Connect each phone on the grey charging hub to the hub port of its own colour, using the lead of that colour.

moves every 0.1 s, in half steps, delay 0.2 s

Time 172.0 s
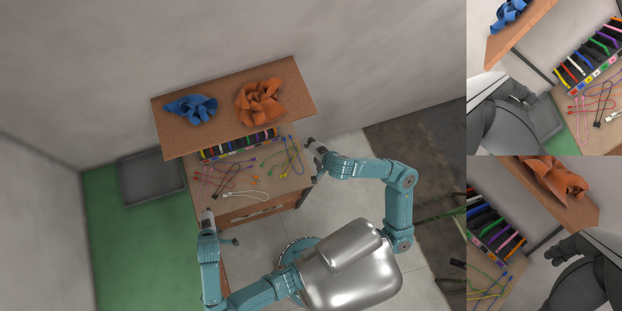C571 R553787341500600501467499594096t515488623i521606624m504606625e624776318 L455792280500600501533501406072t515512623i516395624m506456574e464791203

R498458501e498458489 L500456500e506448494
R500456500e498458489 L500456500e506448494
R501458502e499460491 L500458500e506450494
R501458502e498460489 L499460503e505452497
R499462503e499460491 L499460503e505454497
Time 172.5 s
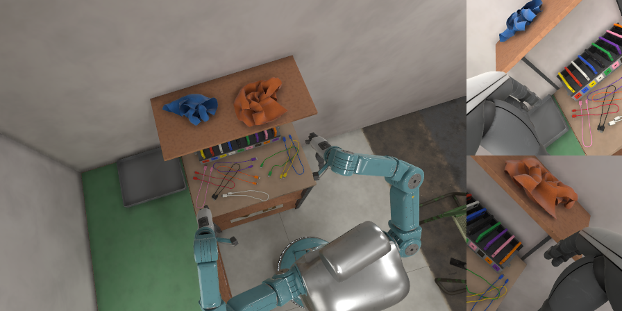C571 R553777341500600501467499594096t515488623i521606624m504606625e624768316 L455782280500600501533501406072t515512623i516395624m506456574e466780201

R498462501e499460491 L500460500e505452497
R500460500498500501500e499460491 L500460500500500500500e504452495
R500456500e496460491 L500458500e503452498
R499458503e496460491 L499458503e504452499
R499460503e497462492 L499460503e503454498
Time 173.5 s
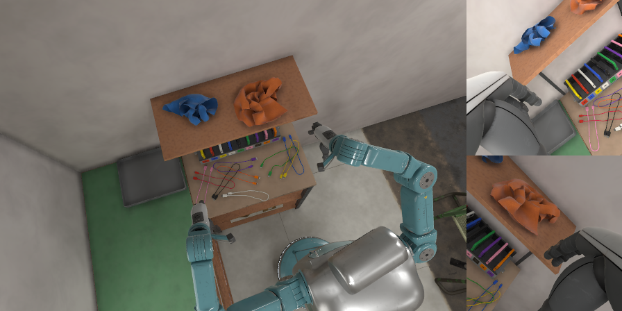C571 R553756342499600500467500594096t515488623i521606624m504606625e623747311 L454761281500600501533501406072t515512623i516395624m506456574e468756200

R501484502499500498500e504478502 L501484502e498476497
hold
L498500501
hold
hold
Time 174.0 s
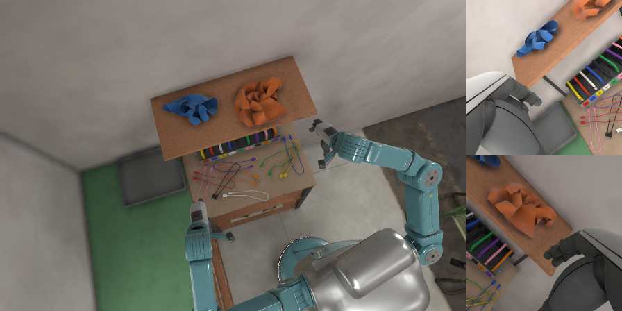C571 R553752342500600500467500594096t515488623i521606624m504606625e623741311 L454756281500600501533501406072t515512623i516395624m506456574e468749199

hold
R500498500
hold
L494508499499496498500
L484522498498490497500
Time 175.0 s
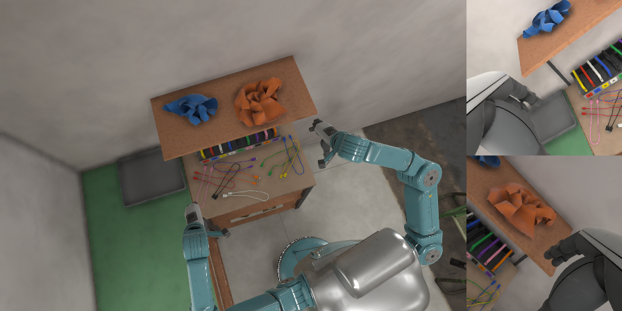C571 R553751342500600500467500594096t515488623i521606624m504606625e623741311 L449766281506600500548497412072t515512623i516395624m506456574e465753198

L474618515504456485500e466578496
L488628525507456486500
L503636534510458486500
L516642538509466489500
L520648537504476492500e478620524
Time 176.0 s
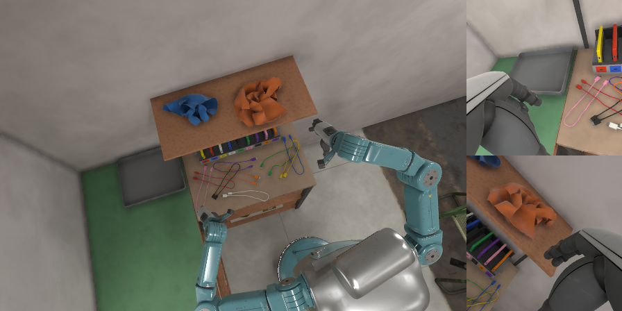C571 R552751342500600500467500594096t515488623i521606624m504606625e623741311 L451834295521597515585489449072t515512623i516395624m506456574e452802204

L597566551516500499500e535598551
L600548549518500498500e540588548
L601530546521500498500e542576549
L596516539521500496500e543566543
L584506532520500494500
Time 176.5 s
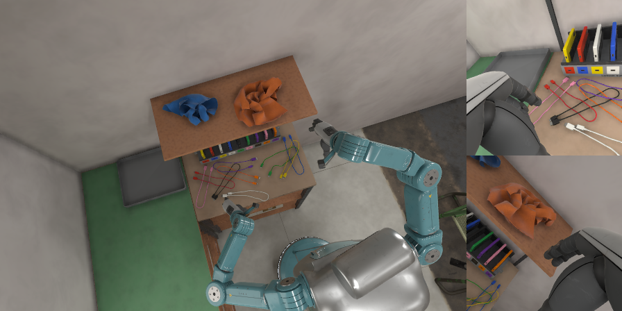C571 R553751342500600500467500594096t515488623i521606624m504606625e623741311 L476852309521594526586495449072t515512623i516395624m506456574e459829218

L573498526518500495500
L558494519515500497500
L542492513512500497500
L524494508
L512498504
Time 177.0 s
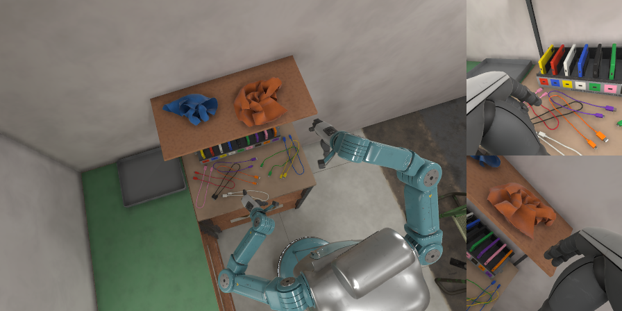C571 R553751342500600500467500594096t515488623i521606624m504606625e623741311 L495853317524588541586500449072t515512623i516395624m506456574e469842228

hold
hold
hold
B501500498
B504500491
B508500480
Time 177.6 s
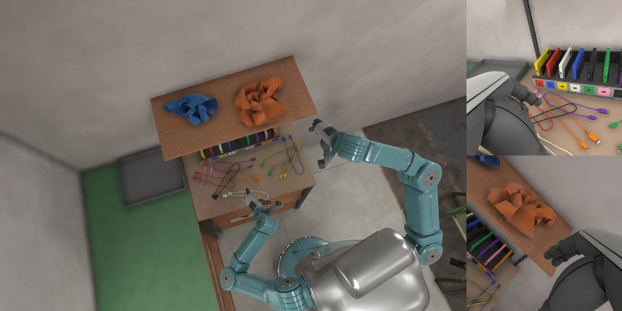C571 R553751342500600500467500594096t515488623i521606624m504606625e623741311 L498852318525587543586500449072t515512623i516395624m506456574e471844229

B513500468
L499502503 B518500456
B523500446
B526499438
B529499432
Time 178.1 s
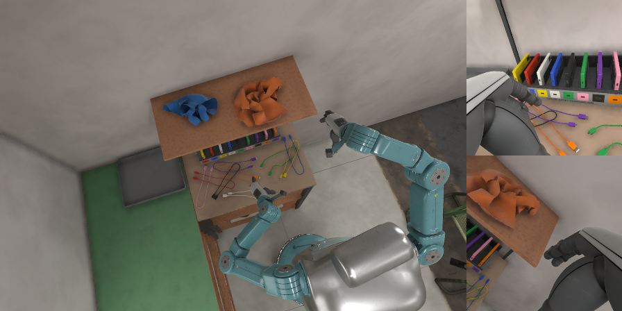C571 R564751351500600500478500598096t515488623i521606624m504606625e629741312 L506852333530587540580500439072t515512623i516395624m506456574e470844245

B530499427
B531498424
B532498423
B532499424
B530499426
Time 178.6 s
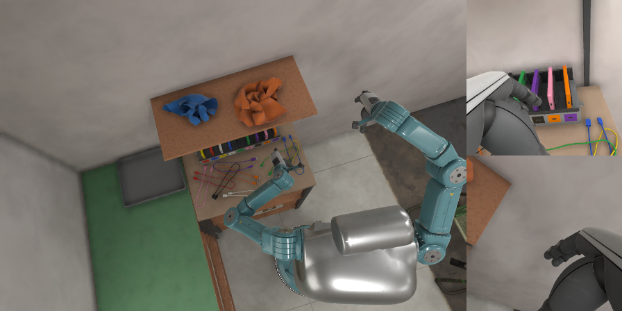C571 R593751369500600500505500600096t515488623i521606624m504606625e645741314 L533852367539587530561500420072t515512623i516395624m506456574e475844290

B528499431
B525499439
B522499447
B518499457
B514500467
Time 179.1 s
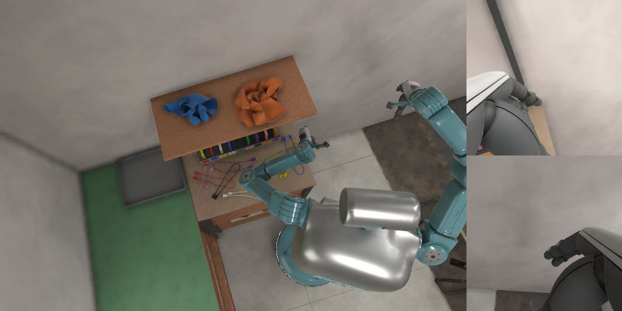C571 R626751377500600500530500595096t515488623i521606624m504606625e662741310 L567852391546587519538500408072t515512623i516395624m506456574e491844333

B508500479
L499498498501500497500 B503500491
hold
hold
hold
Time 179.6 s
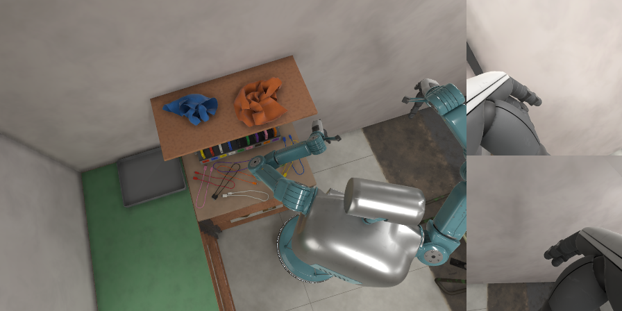C571 R637751378500600500538500592096t515488623i521606624m504606625e669741308 L580852397548587515530500405072t515512623i516395624m506456574e501844348

hold
hold
hold
L500500500498512501500t500498501i500502501
L498502501498528501500t500493501i499507501
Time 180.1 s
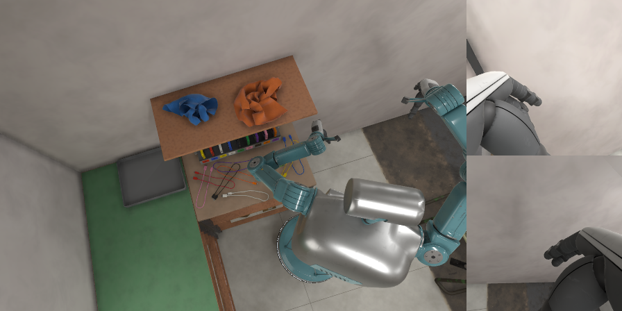C571 R637751378500600500538500592096t515488623i521606624m504606625e668741308 L580852396548586515530500405072t515512623i516395624m506456574e501844348

L488508501497546502500t500488501i499511501
L473516496496558505500t500487501i500512501
L452532489496564505500t500489501i500513493
L432546485496566505500i500513487
L421552483496566505500t500499497i501512483
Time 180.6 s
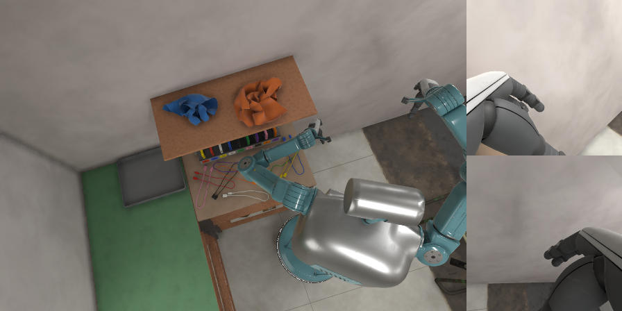C571 R637751378500600500538500592096t515488623i521606624m504606625e668741308 L576855395547588496495498400052t515499626i515407625m506456574e490837346

L418552485498564504500t500496493i501510488
L418552485498564504500t500491486i501510494
L418554485499564506500t500489484i501510499
L420554484502566506500t500489487i501511500
L420554481502568506500t501490493i501505500
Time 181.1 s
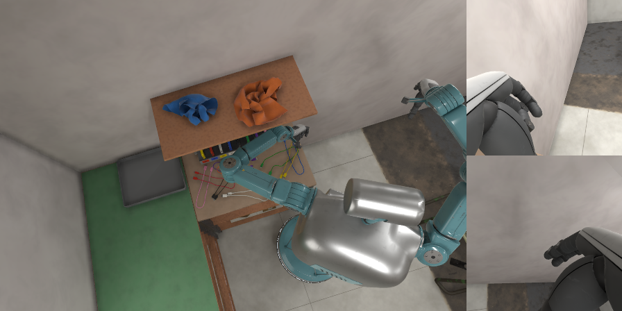C571 R637751378500600500538500592096t515488623i521606624m504606625e669741308 L553870390530590468436493423029t516487613i517429608m506456574e471812339

L422554480501568504500t501491498i500505500
L422554480502566506500t501489499i500503500
L420554481503566505500
L419554480503568505500t500498499i500502499
L419556480504568507500t500498498i501507497m500500498
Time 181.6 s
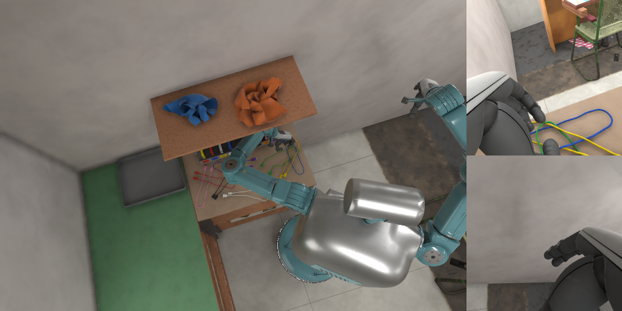C571 R637751378500600500538500592096t515488623i521606624m504606625e668741308 L530884385504591460405491471011t517472606i518436608m506456574e474820339

L422556480506566506500t501500500i500500499m500500501
L429558480506566506500i500500501m500500501
L441558480505564504500t501496499i501502499m500500499
L461552485505554504500t500498501i500498501m500500501
L478540488505540504500
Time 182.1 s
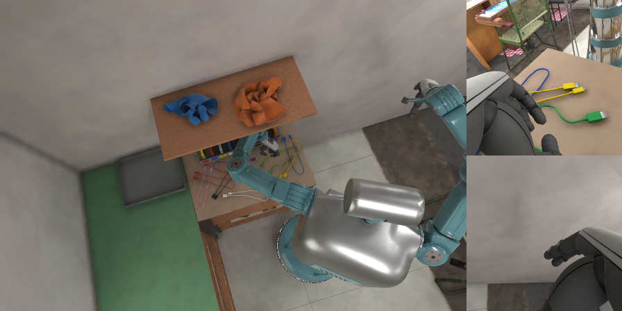C571 R637751378500600500538500592096t515488623i521606624m504606625e668741308 L512898380481593468403488522008t518471606i518438607m506456574e478826342

L493522493502522503500i499497501m500500501
hold
hold
hold
L498512497
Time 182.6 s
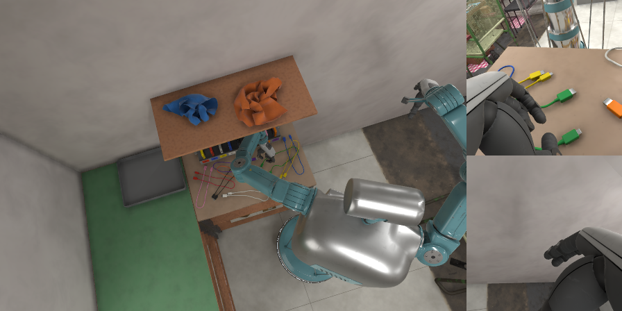C571 R637751378500600500538500592096t515488623i521606624m504606625e668741308 L507905378473593475412486545007t518469607i518437608m506456574e482830343

L493526490500498500500
L490538485
L488540486500498500500
L491538487
L493530490
L493520493
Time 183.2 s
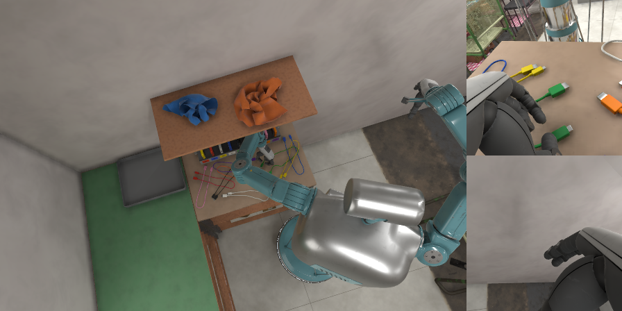C571 R637751378500600500538500592096t515488623i521606624m504606625e668741308 L505913376473593475411486543007t518469607i518437608m506456574e483833342

L495514496t500497499i500503500
L496512498t500495500i500504501
L496512498
Lt500497500i500503501
L493514500t500503500i500503502
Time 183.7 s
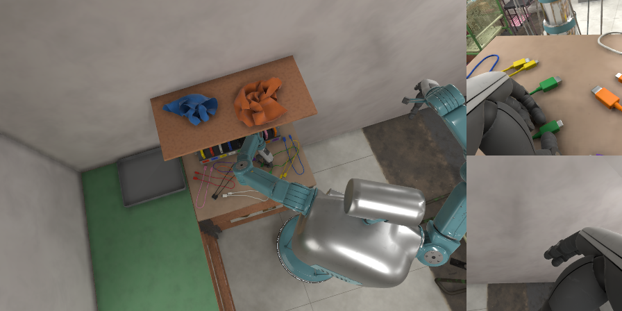C571 R637751378500600500538500592096t515488623i521606624m504606625e669741308 L505916374474593475411487543004t518467606i518439606m506457574e484834342

Lt500500498i500501500
Lt501497497i501504499m500500497
Lt501493496i501506498
Li501506498m500500497
Lt500494498i501507498m500500497
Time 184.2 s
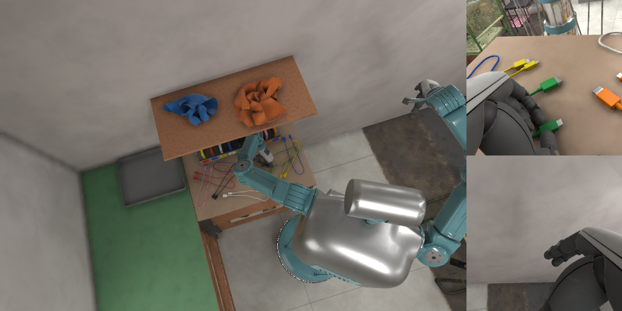C571 R638751377500600500538500592096t515488623i521606624m504606625e669741308 L505916374474593475411487543002t518465605i519441606m506456574e484834342

L492508498m500500497
L492502498m500500497
L501490497499498503500m500500497
L518478495501496502500t501493497i501508496m500500497
L548466492501494502500t501494498i501507497m500500497
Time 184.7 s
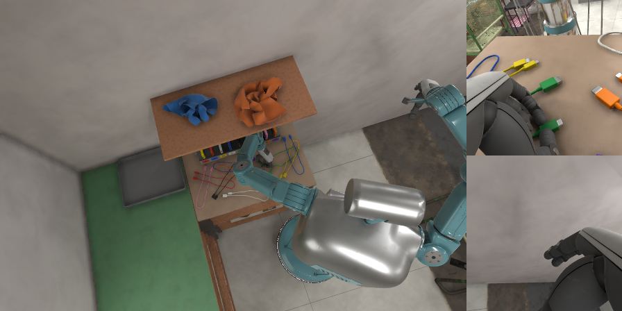C571 R637751378500600500538500592096t515488623i521606624m504606625e669741308 L505916374474593475411487543001t518465605i519441607m506456569e484834341

L577462489500490500500t500497499i500504498m500500497
L596464486500486500500
L604464486500484500500m500499498
L605464485499484498500t500496498i501505497
L607464484499484498500t500497499i501504498m500499499
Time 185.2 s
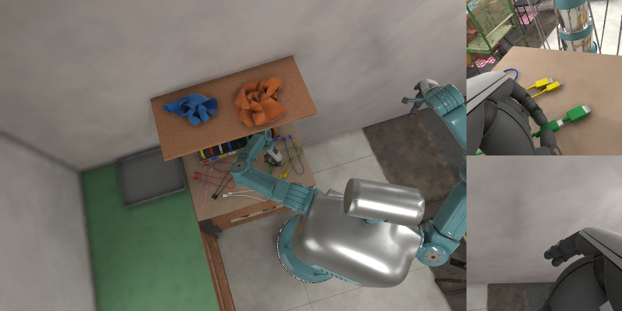C571 R637751378500600500538500592096t515488623i521606624m504606625e668741308 L522907372475593473408485535001t518465606i518442607m506456564e481832340

L605464485499484498500e521514513
L605464485500484500500
L605464485500484500500
L607466484499484498500m500500501
L605464485499484498500
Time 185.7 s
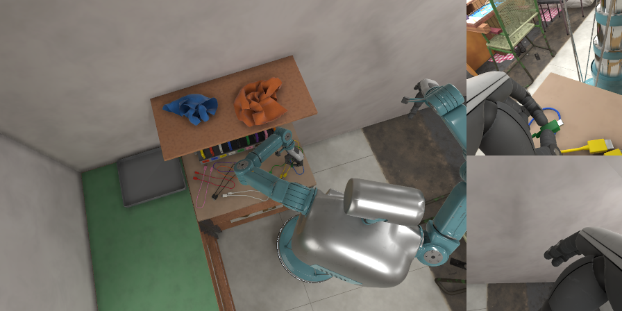C571 R637751378500600500538500592096t515488623i521606624m504606625e668741308 L547898368479593470404486523001t518465606i519442607m506455563e486836342

L605464485500484500500
L605464485500484500500
L605466485499484498500
L601480485501484497500
L591506485502484499500
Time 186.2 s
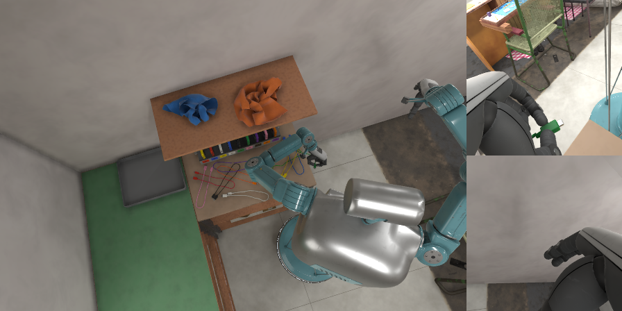C571 R637751378500600500538500592096t515488623i521606624m504606625e668741308 L575889364483593467402485510001t518465606i519442607m506455564e499843348

L577538485500484500500
L563570487500484500500
L543582485t500496498i501505497
L520576484502502499500t500495498m500500499
L484556484501518497500t500494498i501506496
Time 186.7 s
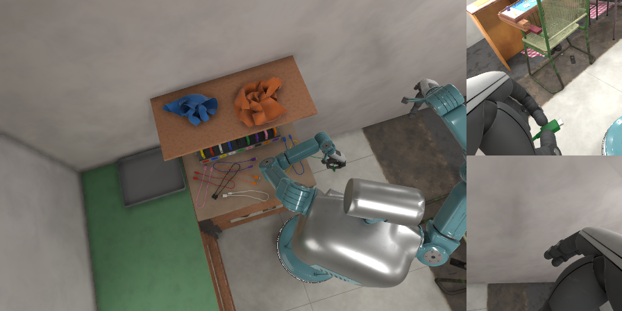C571 R637751378500600500538500592096t515488623i521606624m504606625e668741308 L599896360488593465401485495001t518465606i519442607m506455564e517853347

L448534484499536498500t500495498
L422518485500548500500t500496498i501505497
L414510483500554500500t500497498i500503498
L411508483500556500500
L412508484500554500500t500495498i500504498
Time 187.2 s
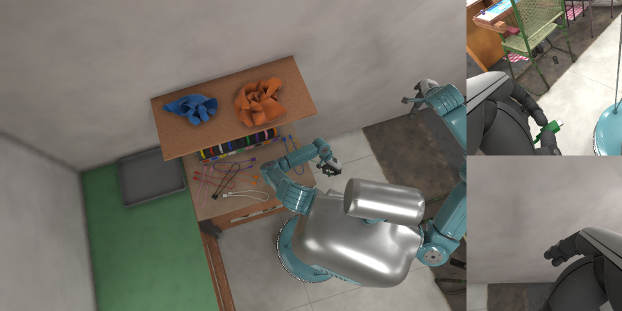C571 R637751378500600500538500592096t515488623i521606624m504606625e668741308 L591907356481593468402486517001t518465607i519443607m506455563e514852346

L413510481500554500500t500494498i501505498
L413510481500554500500t500493497i501506497
L411510483499556503500t501494497i501505497
L411510483499554503500t501495498i501504498
L416510482498552501500t501496498
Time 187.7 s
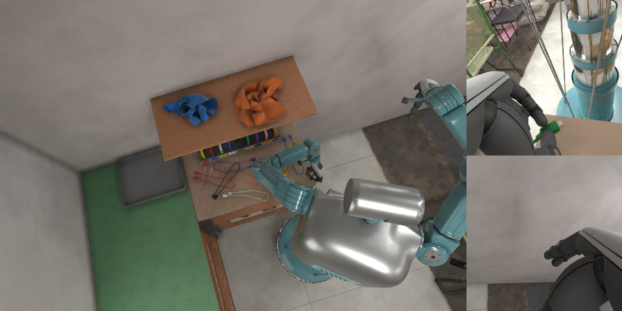C571 R637751378500600500538500592096t515488623i521606624m504606625e668741308 L565909351468593483425486565001t517465607i519443607m506455563e502846347

L418512482500550500500t500497498i501503498
L435514486500540500500
L460518491498526501500
L482520498498512501500m500500501
L494518499500504500500
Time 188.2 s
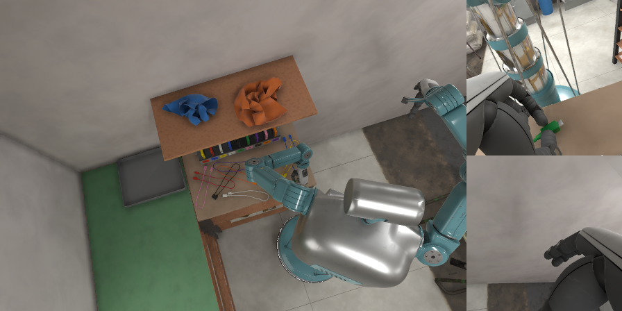C571 R637751378500600500538500592096t515488623i521606624m504606625e668741308 L546912348464593497456486589001t518466607i519443607m506455563e495842346

L500512500
hold
L500502500501500502500t500495498i500503499
Lt500494498i500504499m500500499
Lt500493497i500505498
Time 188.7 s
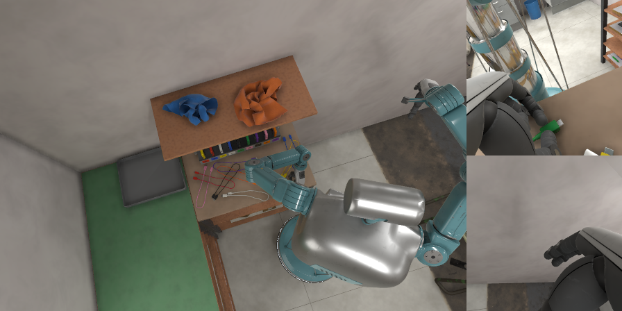C571 R637751378500600500538500592096t515488623i521606624m504606625e668741308 L544916348464593499461486591002t518466606i519443606m506455564e496842345

Lt500495498i500504499
Lt500498499i500501499m500500501
Lt500501500i500499500m500500501
Lt500502500i500498500
Lt500502500i500498500
L502502499t500503500i500497500
hold
